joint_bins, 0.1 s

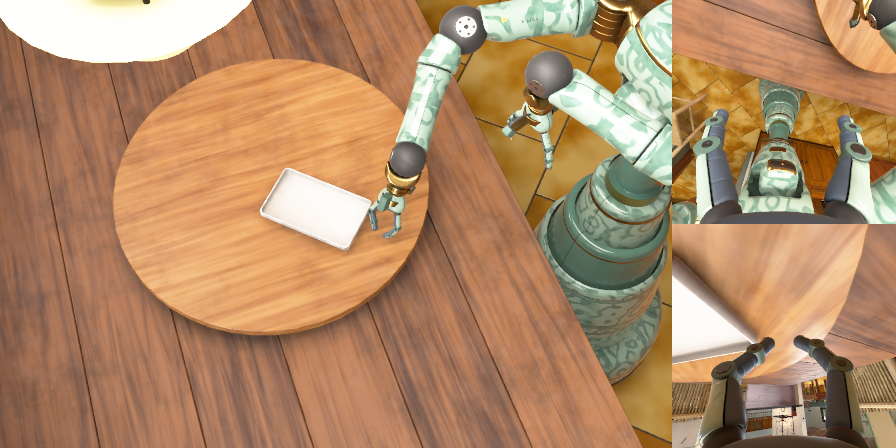R joints 94 30 -123 71 87 -32 -61, 554 -140 868, 45 18 -87, -33 94 2, 15, tips 0 -13 96, 0 13 97. L joints 130 17 -95 88 -56 97 -18, 358 -6 1183, 0 0 -100, 0 -100 0, 83, tips 0 50 96, 0 -49 97. Torso joints 392. Camera 973 506 2318, -21 -43 -88, -86 51 -4

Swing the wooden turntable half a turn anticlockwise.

128 120 127 126 127 117 146 46 128 128 128 128 128 128 128 128 128 128 128 128 128 255 128 128 128 128 128 128 128
